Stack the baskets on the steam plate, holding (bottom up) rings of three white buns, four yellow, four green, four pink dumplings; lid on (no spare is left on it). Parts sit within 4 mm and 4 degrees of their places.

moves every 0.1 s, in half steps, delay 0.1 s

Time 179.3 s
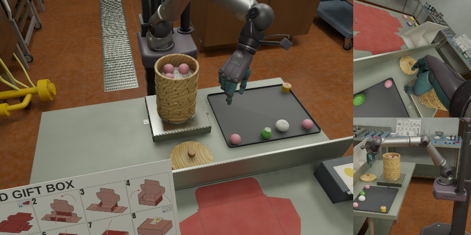C546 R546643407507600494433500426033t515513624i515580625m506543574r490540566l479539559e516588511

R515646491485502484500
R505626495488502488500
R500602500490500491500
R498564502495500495500
R496532503
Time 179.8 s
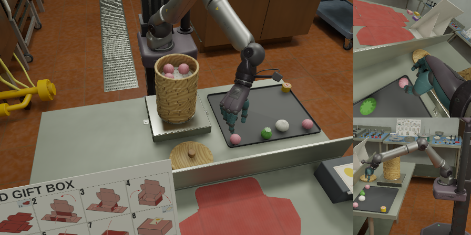C546 R551672404516597484432499427033t515513624i515580625m506543574r490540566l479539559e522592509

hold
hold
hold
R498520502
R500540502
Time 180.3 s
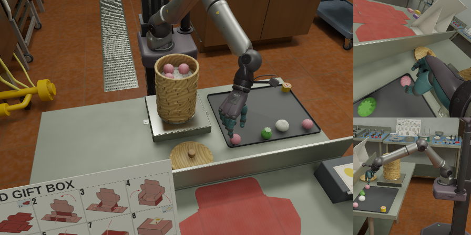C546 R551676404517597484432500427033t515513624i515580625m506543574r490540566l479539559e522593509

R500554502
R500550500
R498534500
R498516502
hold
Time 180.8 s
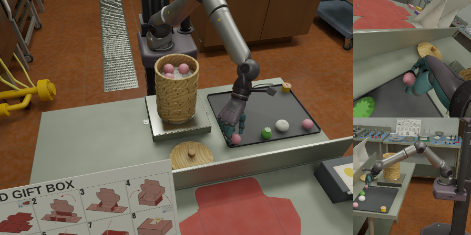C546 R551685404517597484432500427033t515513624i515580625m506543574r490540566l479539559e525597507

R498500502
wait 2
Rt500512500i500488500
hold
Rt500512500i500489500
Rt500503499i500497499r500501500
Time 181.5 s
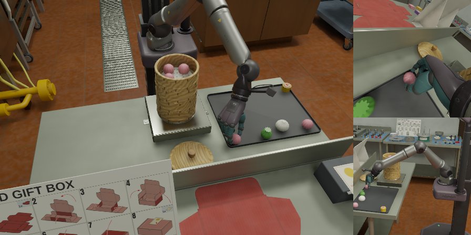C546 R551686404517597484432500427021t515522625i515571625m506543574r490540566l479539559e525597507

Rt500503499i501496499m500500497r500501498l500501498
Rt500506499i501493499r500500497l500500497
Ri501494499m500500497r500500497
Rt501506499m500500497r500500497l500500498
Rm500500497l500501498
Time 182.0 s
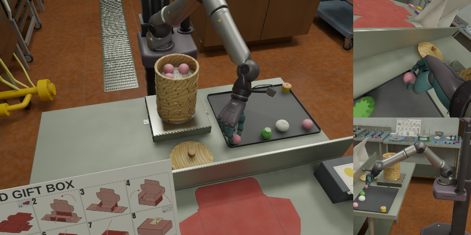C546 R551686404517597484432500427018t515523625i515569625m506543571r490540563l479539557e525597507

Rr500501498
hold
hold
R498468502
R496434503
R494392503
